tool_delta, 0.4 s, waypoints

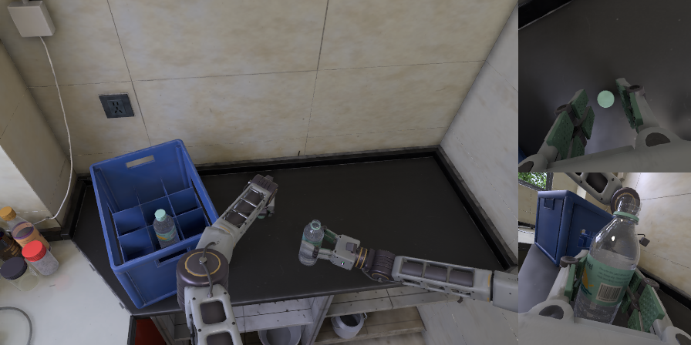R 171 959 580, -92 -1 40, 40 1 92, 55. L 22 1037 749, 1 93 37, 100 0 -1, 47. Camera 1088, 1 75 67, 100 -1 0

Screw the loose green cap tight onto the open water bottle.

R501500500500500500496 L499499523500501499499
